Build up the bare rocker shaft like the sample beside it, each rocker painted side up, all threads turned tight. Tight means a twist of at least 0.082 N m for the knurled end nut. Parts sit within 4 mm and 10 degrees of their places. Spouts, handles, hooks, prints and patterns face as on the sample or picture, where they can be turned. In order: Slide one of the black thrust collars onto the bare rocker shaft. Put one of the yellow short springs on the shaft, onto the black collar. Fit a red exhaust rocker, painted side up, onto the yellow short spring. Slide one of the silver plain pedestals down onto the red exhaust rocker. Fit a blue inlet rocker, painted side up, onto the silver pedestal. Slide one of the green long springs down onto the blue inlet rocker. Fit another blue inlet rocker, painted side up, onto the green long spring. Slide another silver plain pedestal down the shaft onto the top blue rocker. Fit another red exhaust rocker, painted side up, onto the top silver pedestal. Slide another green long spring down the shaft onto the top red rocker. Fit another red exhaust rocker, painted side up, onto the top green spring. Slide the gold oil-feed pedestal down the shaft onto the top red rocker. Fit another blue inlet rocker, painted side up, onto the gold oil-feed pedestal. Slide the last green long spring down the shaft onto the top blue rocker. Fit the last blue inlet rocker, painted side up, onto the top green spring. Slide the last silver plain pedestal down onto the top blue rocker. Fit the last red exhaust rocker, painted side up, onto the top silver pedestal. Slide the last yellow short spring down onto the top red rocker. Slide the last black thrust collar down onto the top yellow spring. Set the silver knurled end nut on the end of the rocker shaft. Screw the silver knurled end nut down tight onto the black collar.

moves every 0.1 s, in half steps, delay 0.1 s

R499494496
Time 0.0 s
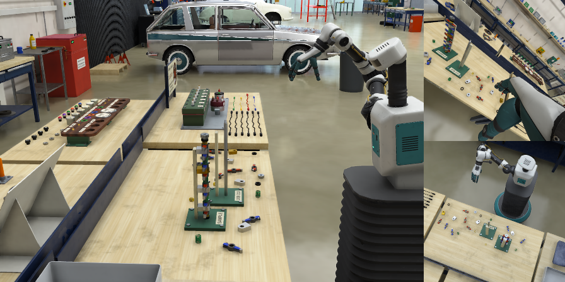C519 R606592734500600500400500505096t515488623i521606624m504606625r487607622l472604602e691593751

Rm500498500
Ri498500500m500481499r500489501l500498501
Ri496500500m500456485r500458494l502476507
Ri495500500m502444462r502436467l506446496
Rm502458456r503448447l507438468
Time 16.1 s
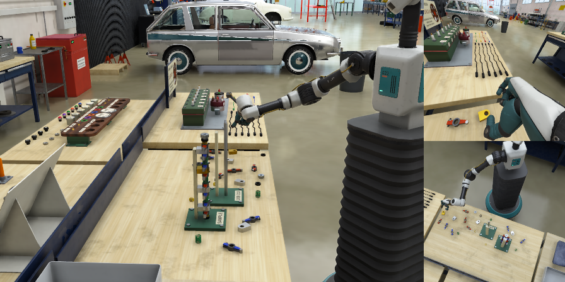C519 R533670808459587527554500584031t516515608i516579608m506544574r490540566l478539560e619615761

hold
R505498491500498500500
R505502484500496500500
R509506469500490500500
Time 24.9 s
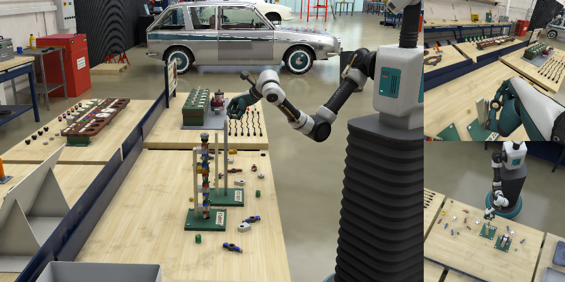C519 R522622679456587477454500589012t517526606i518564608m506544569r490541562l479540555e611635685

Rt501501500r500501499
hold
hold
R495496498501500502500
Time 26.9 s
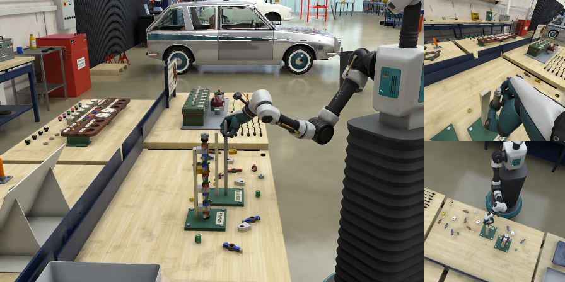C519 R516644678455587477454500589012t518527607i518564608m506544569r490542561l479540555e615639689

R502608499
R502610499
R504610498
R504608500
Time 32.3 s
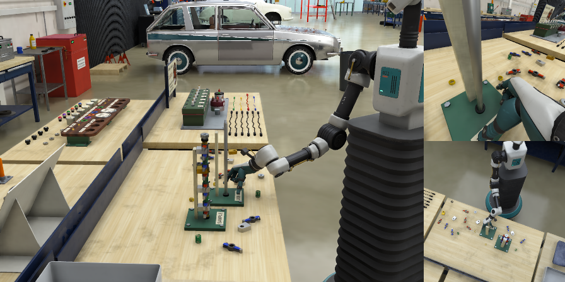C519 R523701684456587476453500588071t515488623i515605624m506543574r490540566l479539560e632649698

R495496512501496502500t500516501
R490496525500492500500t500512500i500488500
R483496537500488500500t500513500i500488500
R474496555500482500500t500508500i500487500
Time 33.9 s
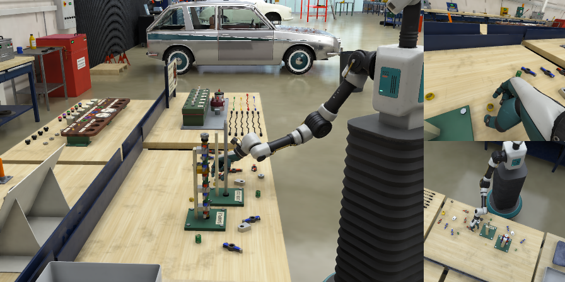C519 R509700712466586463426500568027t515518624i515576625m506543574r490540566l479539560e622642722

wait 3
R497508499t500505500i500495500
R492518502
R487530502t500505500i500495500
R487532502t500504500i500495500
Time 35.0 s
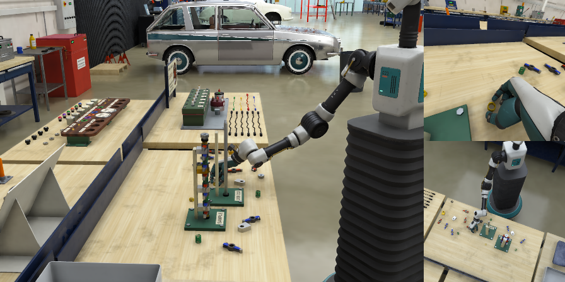C519 R506708713466587464427500568014t515526624i515567626m506543574r490540566l479539560e617641716

Rt500505500i501494500
Rt499505500i500494500
Rt499501499i500498499
Rt500506498i501494498m500500498r500500499l500500499
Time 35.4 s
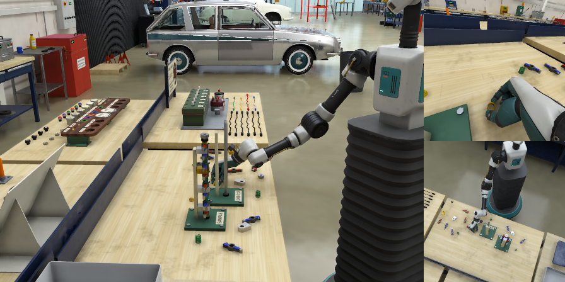C519 R506708713466587464427500568009t516528625i515562626m506543574r490540566l479539560e617641716

Ri501495498m500500497r500500497l500500497
hold
Rm500500497r500500497
R502494499t499506499m500500497r500500497l501501498
R502486499m500500497r500501498
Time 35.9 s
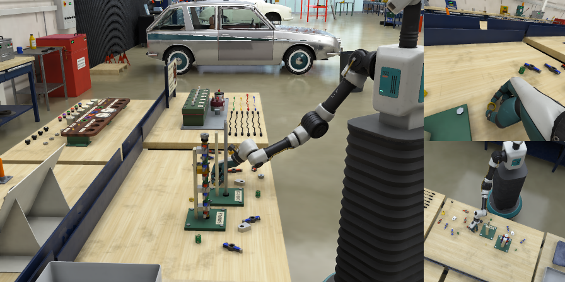C519 R506708713466587464427500568009t516528624i516561625m506544572r490540563l479539557e617641716

R500468500t499505499m500500497l500501498
R502446499t500505499r499501499
R508426494m500500499
R514408484
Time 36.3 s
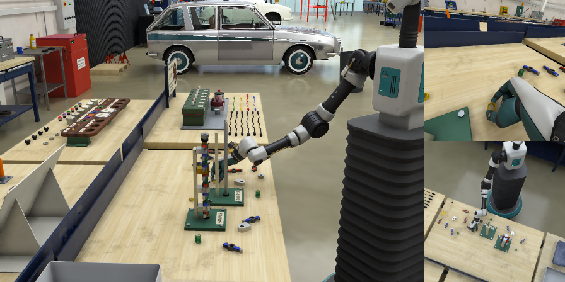C519 R506704713466587464427500568009t515529624i516561625m507544568r490541561l479540555e619641719

R521396474500502500500
R526390467500504500500
R531392463500506500500
R531390460
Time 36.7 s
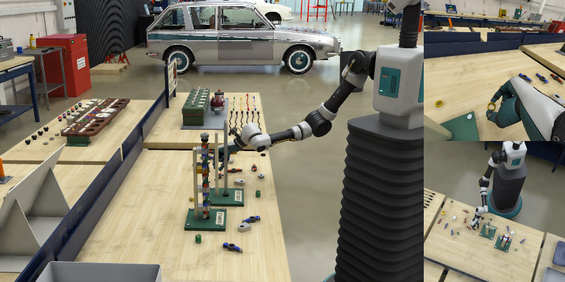C519 R509686709465587465428500570009t515529624i516561625m507544568r490541560l478540554e623642726

R531392458500504500500
R532392457500504500500t501506499
R532392457500506500500
R532390457500506500500
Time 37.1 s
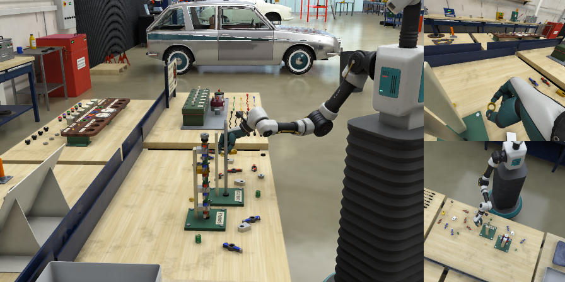C519 R515665701464587466430499572009t515529624i516561625m507544568r490541560l478540554e624642727

R531392455500506500500r500501499
R531392455500504500500
R527394455500504500500
R523394457500504500500
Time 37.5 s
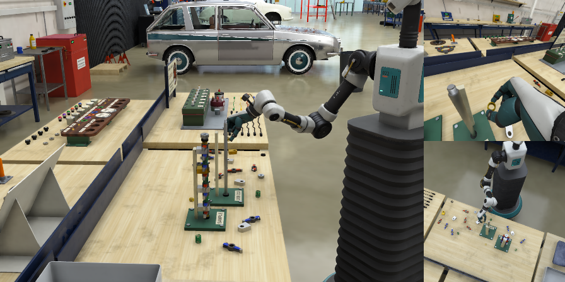C519 R521645694462587467433499574008t516529625i516561625m507544568r490541560l478540554e621643719

R519404457499506498500
R514414460
R506430463500504500500
R501444470
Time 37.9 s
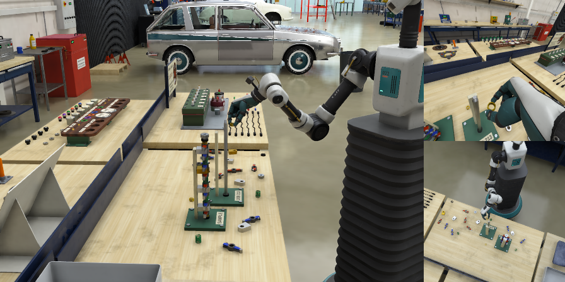C519 R525627686462587468436500577008t516529625i516561625m507544568r490542560l478540554e614640704

R498460479500502500500
R499472485
R500484491
R502490495
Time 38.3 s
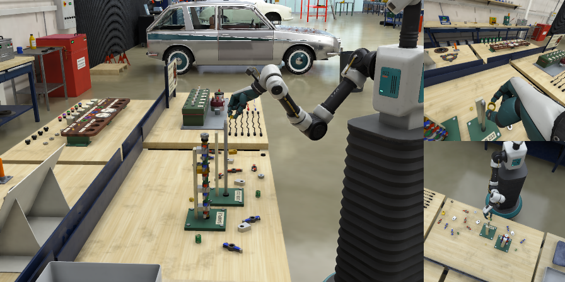C519 R524619681461587469437500577008t516529625i516561625m507544568r490542560l478540554e610636695

hold
hold
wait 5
R504498500t501505499r500500501
hold
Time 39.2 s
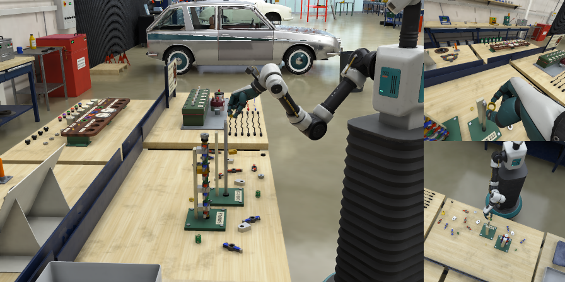C519 R524618681461587469437500577008t516529625i516561625m507544568r490542560l478540554e609636694

hold
R504494498
hold
R498494496
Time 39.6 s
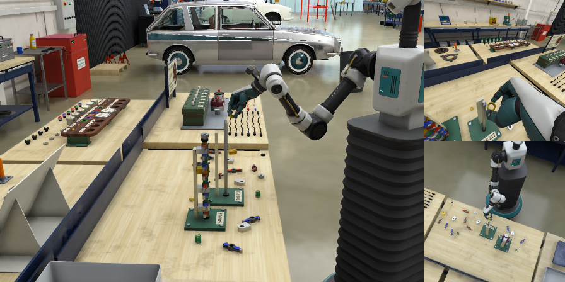C519 R524618681461587469437500577008t516529625i516561625m507544568r490542561l478540554e610636695

R488494495
R479496493
R474500493
R476502492
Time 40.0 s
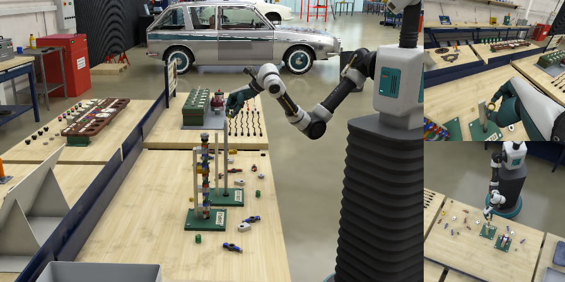C519 R521618680462587469437500577008t516529625i516561625m507544568r490542561l478540554e608635694

R484502495
R494506496
R500514500
R502520499
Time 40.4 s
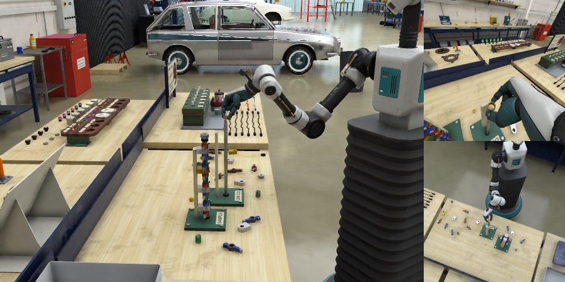C519 R518619679461587469437500577008t516529625i516561625m507544568r490542561l478540554e607634693

R504522500
R504524498
R504534498
R504552498
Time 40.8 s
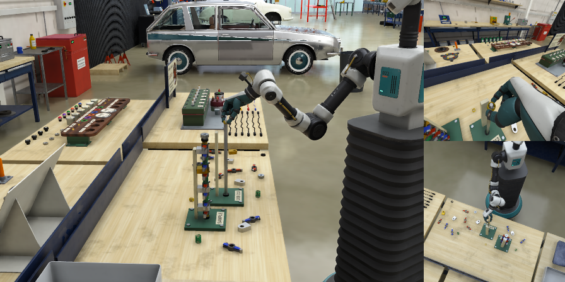C519 R518625679461587469437500578008t517529625i516561625m507544568r490542561l478540554e609636694

R504572498
R504592500
R504606500
R504614500
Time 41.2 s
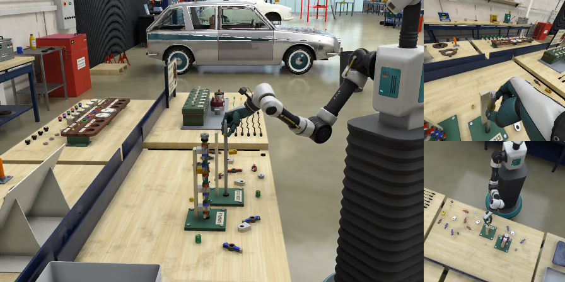C519 R518640679461587469437500577008t517529625i516561625m507544568r490542561l478540554e616640697

R502616499
R502618499
R504618498
R504616498
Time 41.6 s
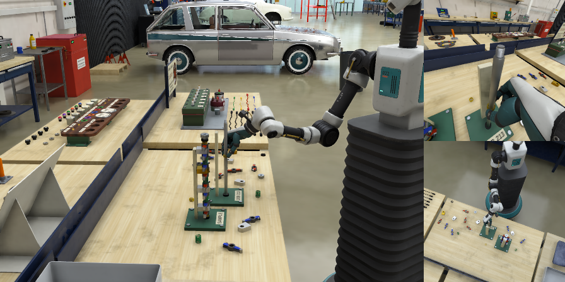C519 R518663679462587469437500577008t517529625i516561625m507544568r490542561l478540554e624646700

R504618498
R502614499
R502608499
R504594498
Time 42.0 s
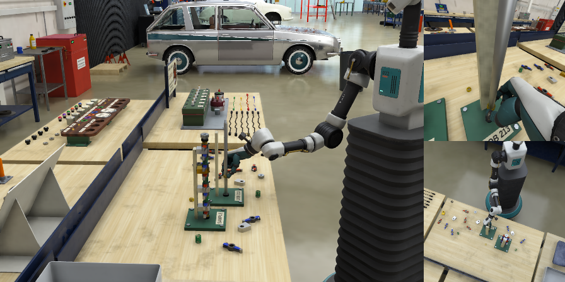C519 R518686679461587469437500577008t517530625i516561625m507544568r490542561l478540554e629648700

R504574498
R504554498
R502534499
R502518499
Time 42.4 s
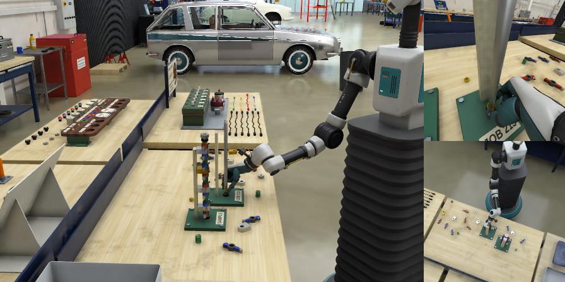C519 R518701679461587469437500577008t517530624i516562625m507544568r490542561l478540554e629647699

hold
hold
hold
Rt499502499i500497499
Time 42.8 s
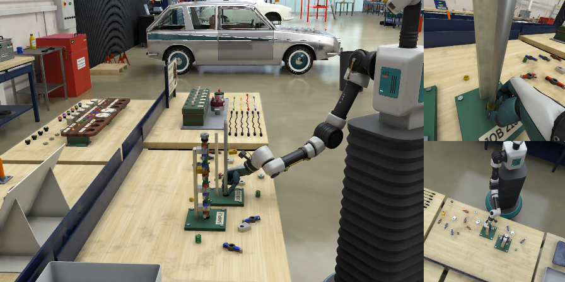C519 R518703679461587469437500577008t517530624i516562625m507544568r490542561l478540554e628647698

Rt500501500i500499500
Rt500498500i500502500
Rt500496500i500504500
Rt500489500i500511500m500500502r500500501l500500501
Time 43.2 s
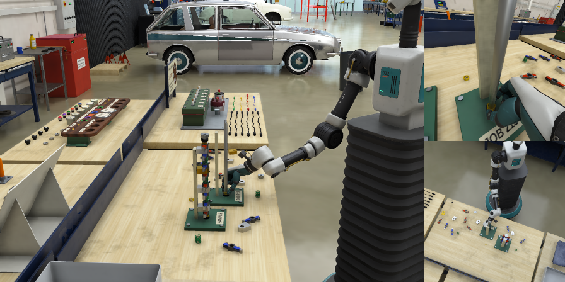C519 R518703679461587469437500577010t517529625i515563626m507544568r490542561l478540554e628647698

Rt499486500i500516500m500499503r500500502l500500502
Rt499489500i500512500m500500505
Rr500500502l500500502
Rm500500503r500500502
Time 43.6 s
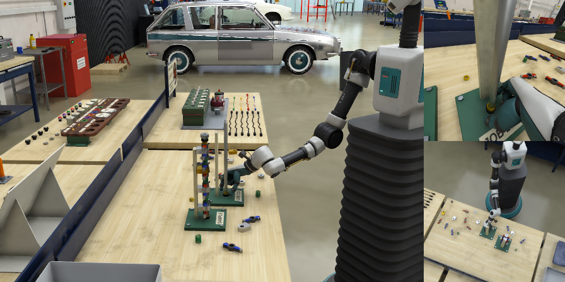C519 R518703679461587469437500577030t516516625i515578626m507543572r490541562l478540556e628647698

Rr500500502l500500502
R505494502r500500502
R510490506l501500501
R521486514r500499501
R533482526r500499501l501499501
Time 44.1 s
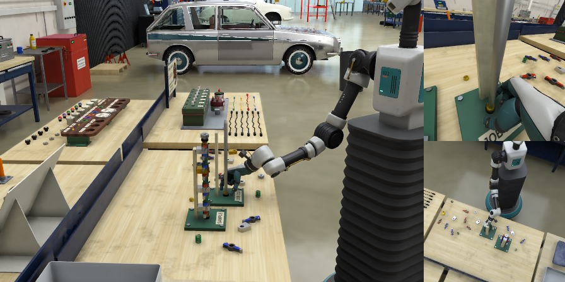C519 R518702679461587469437500577032t515514624i515579626m507543574r490541565l478540558e629648699

R539482539500502500500
R531486549
R515492562500504500500
R497496580500506500500
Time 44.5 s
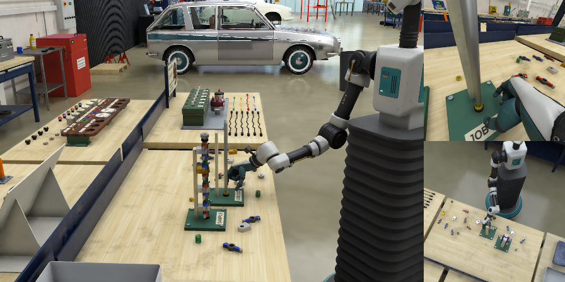C519 R524699686461587469437500578032t515514624i515579626m507543574r490540566l479539559e635650706

R482498594500510500500
R474498605500510500500
R471498604500510500500
R470498602503510501500
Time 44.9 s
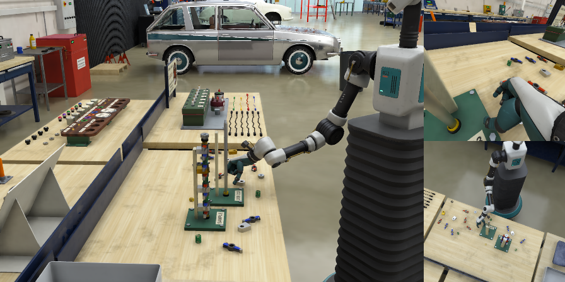C519 R522699703459587471442500581032t515514624i515579626m507543574r490540566l479539559e633648718

R472498592503510501500
R475498579500508500500
R481498565500506500500
R485498552500506500500
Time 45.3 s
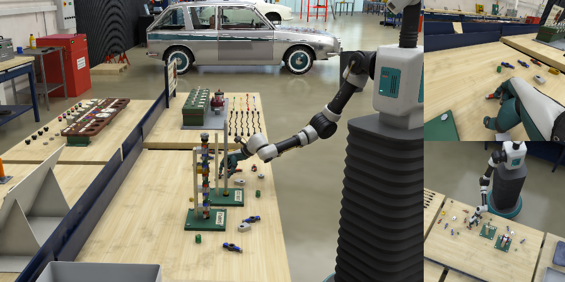C519 R516700722458587474446500584032t515514624i515579626m507543574r490540566l479539559e628644727

R492498538
R494496523
R497496513
R500496504500502500500
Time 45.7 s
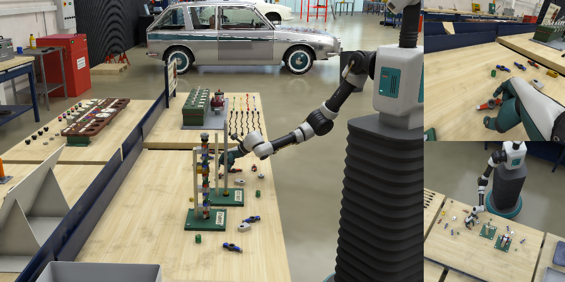C519 R513700730457587475449500586032t515514624i515579626m507543574r490540566l479539559e626642730

hold
hold
hold
hold
R495508503t500505500i500495500
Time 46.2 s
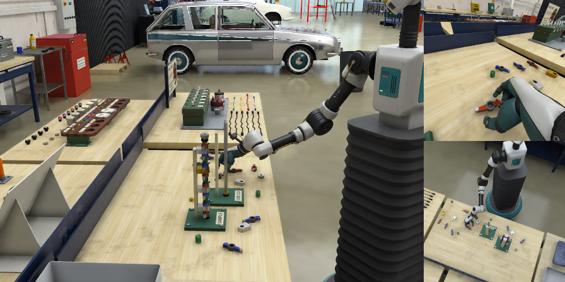C519 R513700731457587475449500586032t515514624i515579626m507543574r490540566l479539559e626642730

R487520506
R486530507t500505500i500495500
R487532506t500504500i500494500
R493526504t499504500i499494500
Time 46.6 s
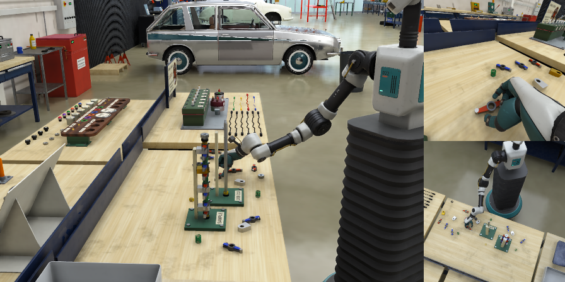C519 R511705732457587475449500586024t516519625i515574626m507543574r490540566l479539559e623641727

R498516501t499504500i499494500
R502506499t500504500i500494500
Rt500505500i500493500
Rt500505500i501493500
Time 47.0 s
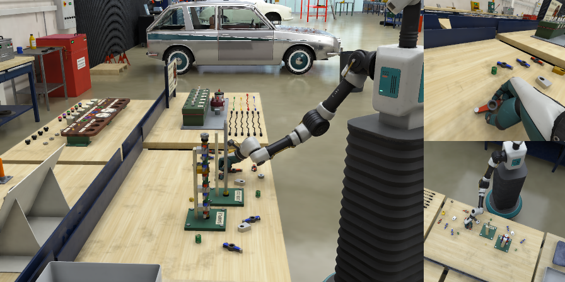C519 R510708733457587475449500586016t515523625i515566626m507543574r490540566l479539559e620641724

Rt500505500i501493500
Rt500501499i501497499
Rt500506499i501494498
Rt500510497i501490496m500500497r500500497l500500498
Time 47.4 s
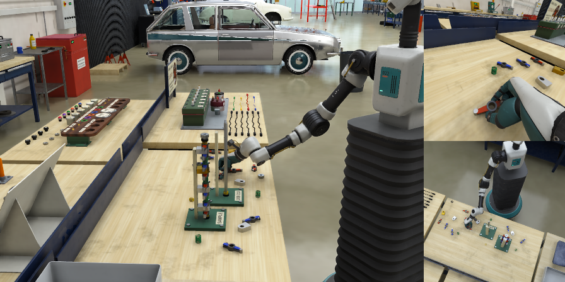C519 R510708733457587475449500586012t515525625i516562626m507543574r490540566l479539559e620641724

Rt500508498i500493498
Rt500506499i500495499m500500497r500500497l501500497
R502492499m500500497r500500497
R502482499m500500497l501501498
